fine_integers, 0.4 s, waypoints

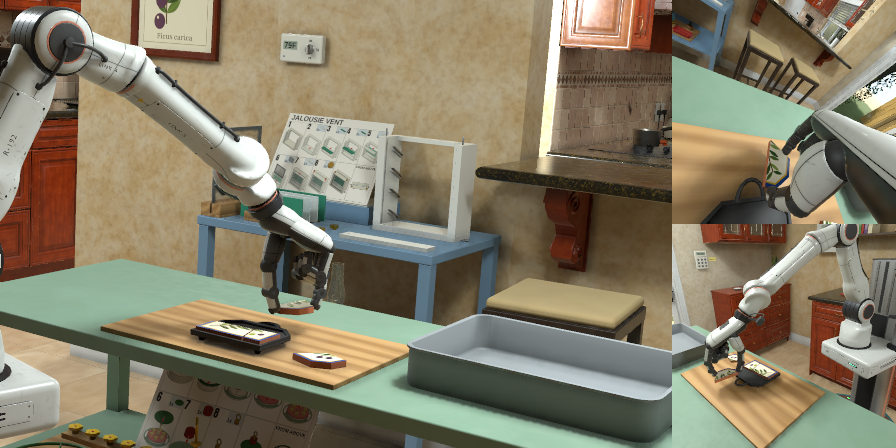R 706 -41 75, 0 -1 -100, 97 -23 1, 42, tips 21 23 177, 22 109 178, 9 64 89, -15 61 80, -31 60 72. Base. Camera -643 -1550 569, 68 71 -17, 73 -68 6
70585,-4067,7519,24574,19387,-65,4160,2118,2329,17676,2150,10869,17801,913,6370,8934,-1462,6114,7967,-3139,5984,7199,0,0,0

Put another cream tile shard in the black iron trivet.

69657,-4335,7507,22244,22115,33,2628,2302,4213,17444,2346,9154,17503,914,6287,8984,-1485,6157,7945,-3083,5978,7191,-20,-6,-2
